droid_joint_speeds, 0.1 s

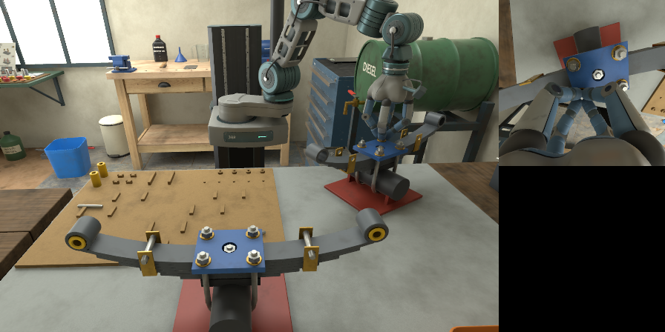R joints -72 34 21 88 -1 70 160, 435 412 169, 0 1 -100, -52 -85 -1, 5, tips 0 -12 155, 12 0 155, 0 12 155, -12 0 155. Torso joints 591. Base. Camera 1216 36 487, -89 1 -46, 2 100 -2

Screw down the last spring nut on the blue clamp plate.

[0.00, 0.00, 0.00, 0.00, 0.00, 0.00, 0.00, 1.00, 0.000, 0.000, 0.000, 0.000, 0.000, 0.000, 0.000, 0.000, 0.000, 0.000, 0.000, 0.000, 0.000, 0.000, 0.000, 0.00]
